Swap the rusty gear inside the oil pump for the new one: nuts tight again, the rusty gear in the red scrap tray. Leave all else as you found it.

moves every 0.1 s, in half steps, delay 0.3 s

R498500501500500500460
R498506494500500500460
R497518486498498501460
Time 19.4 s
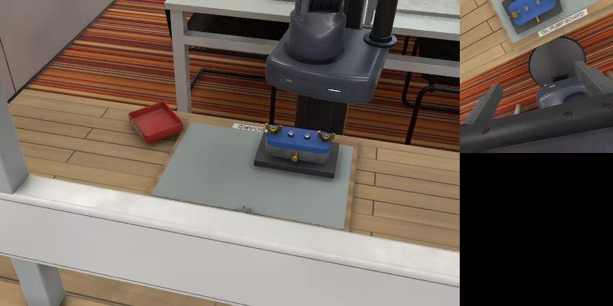C539 R549609484500600501407500537110e555535566

R493540470497496499460
R490564455499494498460
R486584439500492500461
R485596431500490500500
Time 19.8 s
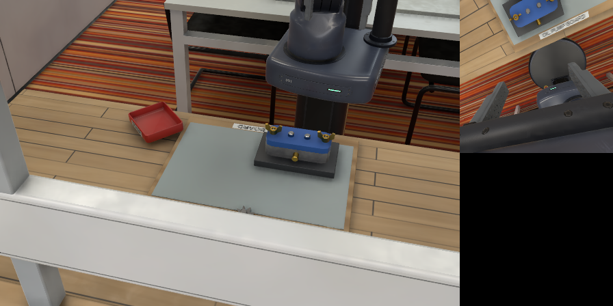C539 R548613481500600500407500536083e554536562

R485596431498490501500
R485594431498490501500
R488586438498492501500
R490570450498494501500
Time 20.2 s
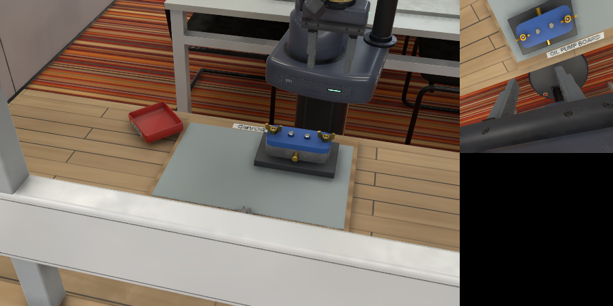C539 R545633467500600500404500529047e552539542

R493548469498496501500
R496532482
R497516492
hold
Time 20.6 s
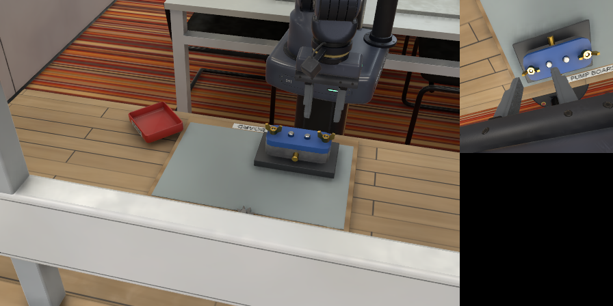C539 R543649455500600500403500524044e550546526

hold
hold
R500498500500498500500
R500500500
R501508502
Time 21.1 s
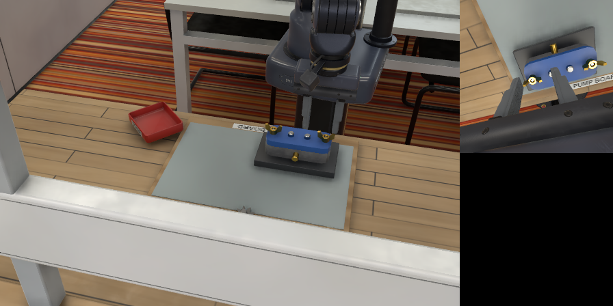C539 R543651454500600500403500524044e550547525

R501516502
R500522500
R499526503
R499522503
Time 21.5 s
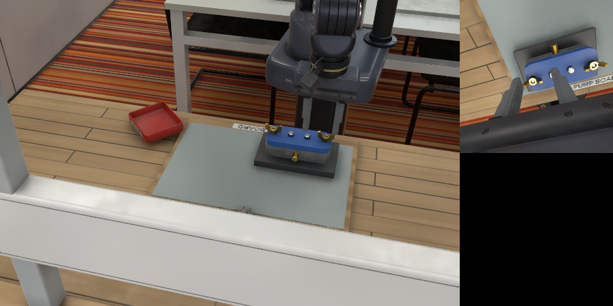C539 R543653454500600500403500524044e550547523

R501514504
R504504511
R508500523
R508498533500498500500
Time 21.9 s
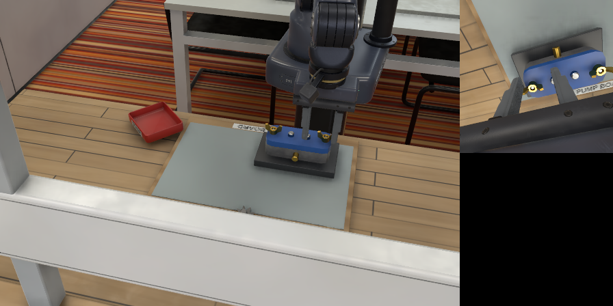C539 R543658454500600500403500524044e550549521

R505498543502494499500
R488498543500492500500
R469498533500494500500
R457498510500494500500
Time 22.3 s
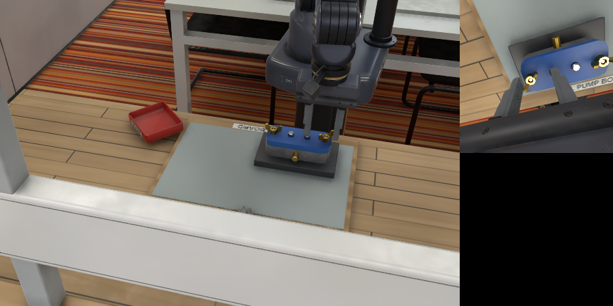C539 R545658460500600500402500522044e551546525

R457498486500494500500
R469500462500494500500
R488500449500494500500
R509498450498494501500
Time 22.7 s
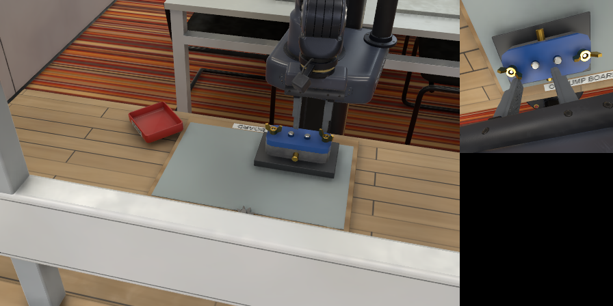C539 R537658463500600500401500517045e548546527

R530498465500494500500
R541498491498494501500
R540498517498494501500
R528498541500492500500
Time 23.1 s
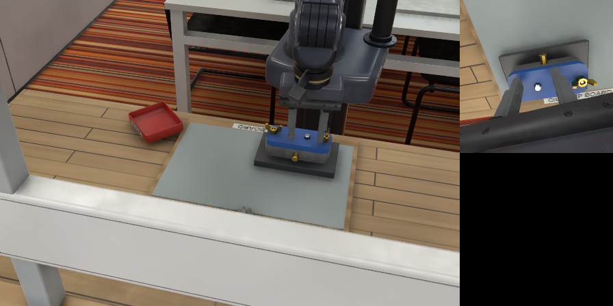C539 R538658453500600501401500512044e548549520

R508498550500494500500
R486498550501494497500
R465498532499492498500
R456500503500494500500
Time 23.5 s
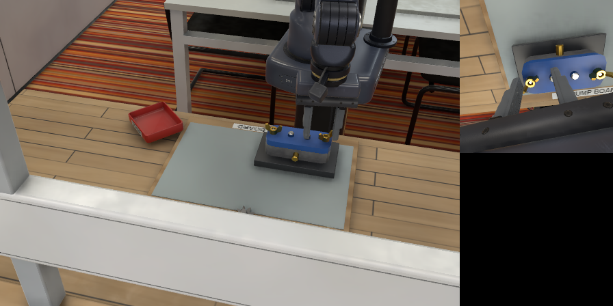C539 R544658459499600500400499507044e551546525

R458500479501494502500
R474500458500494500500
R496498448500494500500
R519498453500494500500
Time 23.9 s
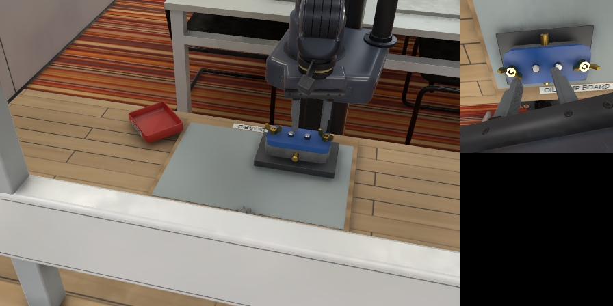C539 R537658461500600500400500502045e547546526

R536500472500492500500
R542498499498492501500
R537498525498494501500
R521498546500496500500
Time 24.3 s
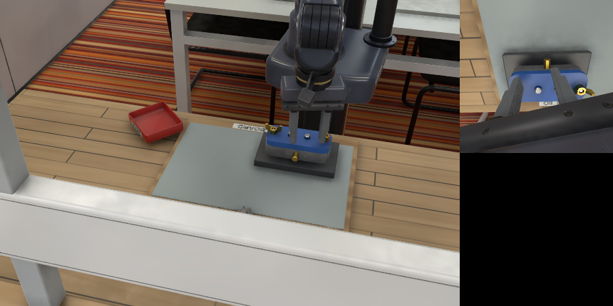C539 R539658452500600500400500496044e548550519

R500498553500494500500
R479498546502494499500
R460498525499494498500
R456498497500494500500
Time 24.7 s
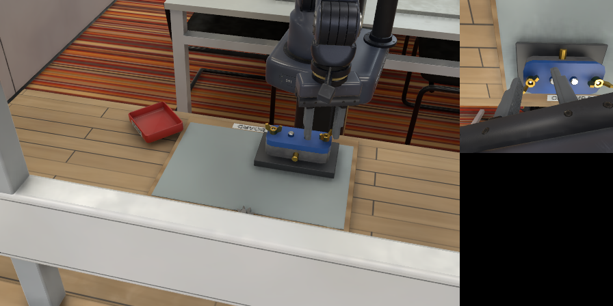C539 R544658459500600500400500491044e550546525

R462498473500492500500
R481498454500492500500
R504500447501494502500
R526500456499494503500
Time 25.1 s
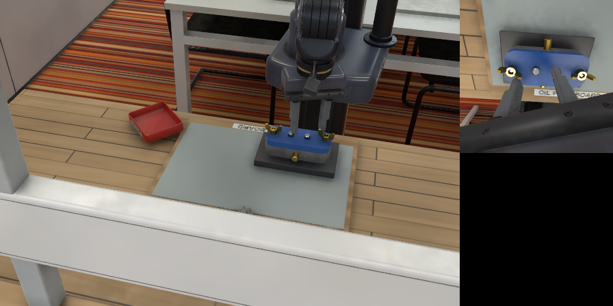C539 R536657460501600500401501486045e547547525

R540500477498494501500
R541498506498494501500
R536496523
R528498524499498498500
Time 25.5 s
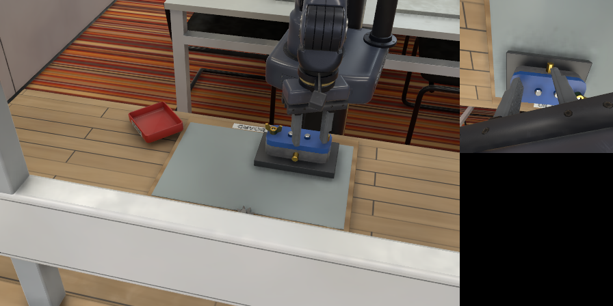C539 R540658451500600500402500481044e549550519

R519498516
R507500519
R500500523
hold
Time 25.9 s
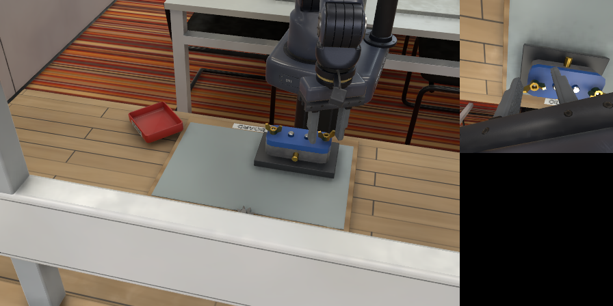C539 R546657455500600500402500479044e551548522

hold
R499500503
hold
R499498503500500500475
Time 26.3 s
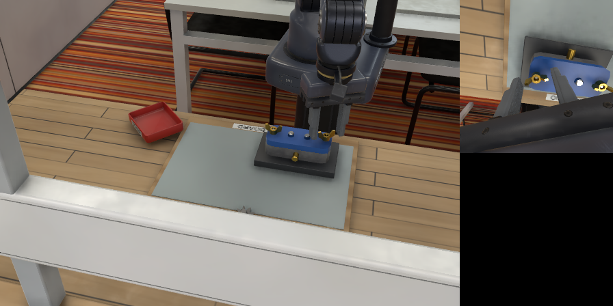C539 R547658457500600500402500479044e551547524

hold
hold
hold
hold
hold
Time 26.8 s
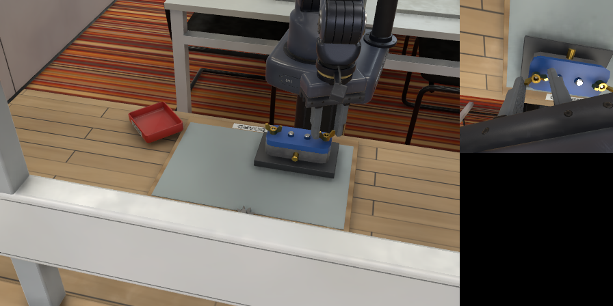C539 R547658457500600500402500479033e551547524

R501498502500496500500
R499494503500482500500
R499492503500472500500
R499494503500482500500
R499496503500494500500
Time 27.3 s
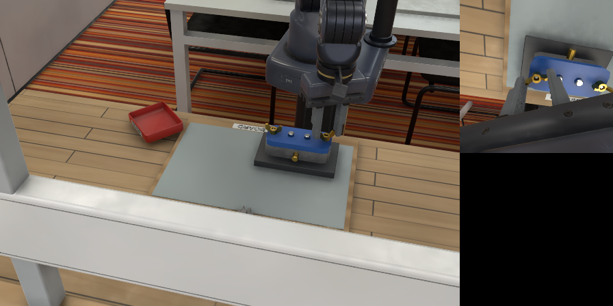C539 R547657457500600500404500473033e551547524

hold
hold
hold
hold
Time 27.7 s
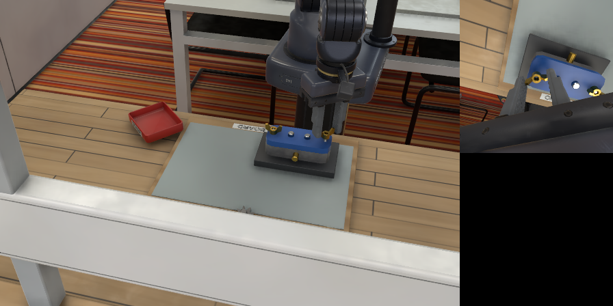C539 R547656458500600500406500465033e551547524

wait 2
R499486503
R497472499
R494464477500506500500
R488466449500512500500
R480484416500518500500
R474510396500524500500
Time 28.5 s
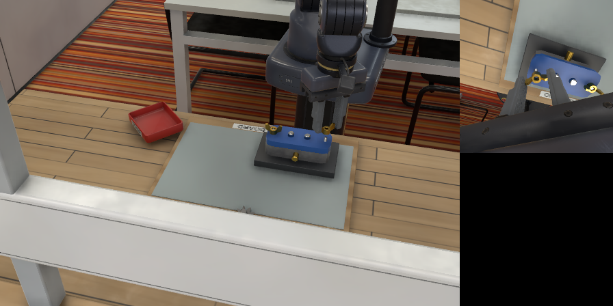C539 R546652456500600500406500467033e551546525

R480552416500522500500
R488582451498514501500
R495582481498508501500
R499566498
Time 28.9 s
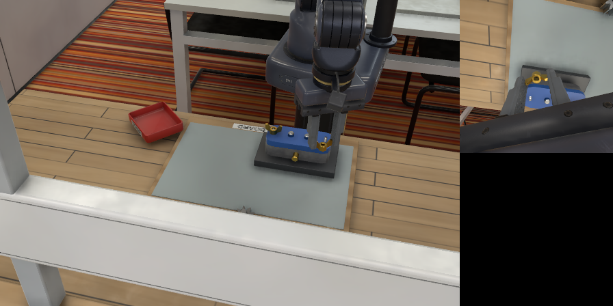C539 R541654437500600501402500482033e549556510

R501548504
R501528504
R499516503
R499508503
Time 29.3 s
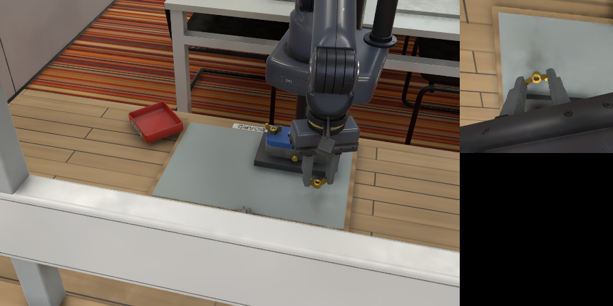C539 R541670434500600501401500485033e548563503

hold
hold
R501500502500500500511
hold
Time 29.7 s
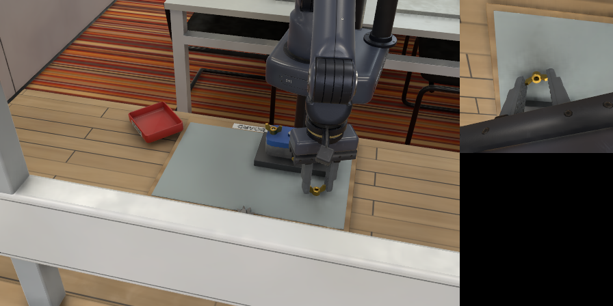C539 R541672434500600501401500485033e548564502

hold
R499498503
R499492503
R499478503
R499458503497502499500
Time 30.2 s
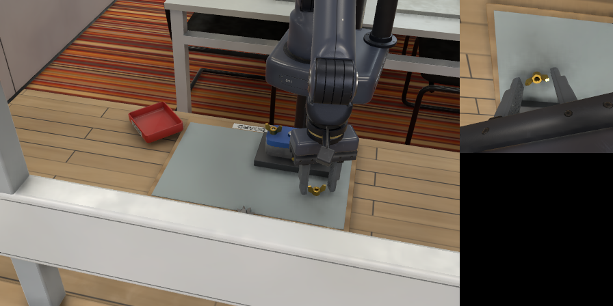C539 R541672434500600501401500485044e548564502

R499440503
R493426509500506500500
R482416520500512500500
R464426541500520500500
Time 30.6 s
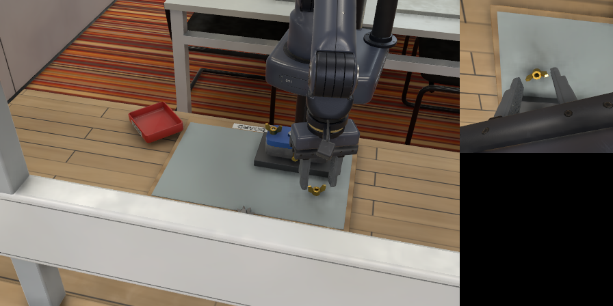C539 R541666434500600500401500486044e548561505

R443456564502528499500
R430480577502532499500
R430494577500530500500
R438500570500526500500
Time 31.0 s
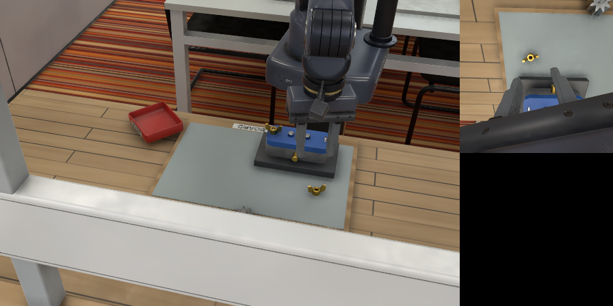C539 R535650440500600500400500498044e546552516

R451502557501520502500
R466504540501514502500
R479506525
R488506513502502499500
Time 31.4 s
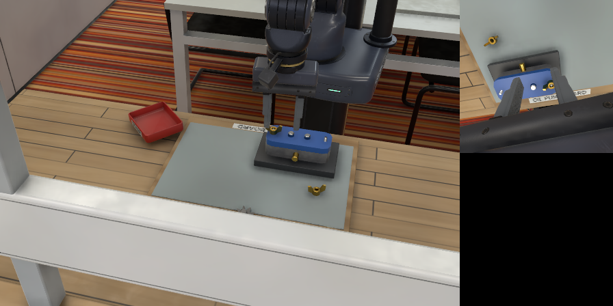C539 R521649456501600500402501519044e542547526

hold
hold
hold
R501508502
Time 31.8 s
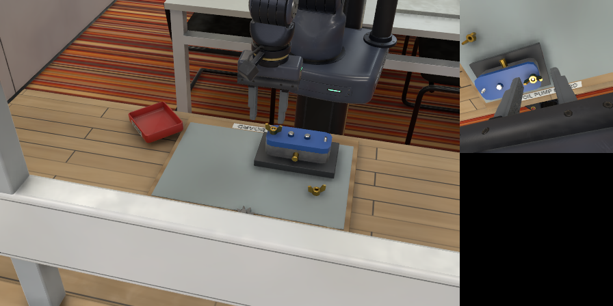C539 R517651461500600500403500524044e540546527

R501516502
R501526502
R503530501
R503524501
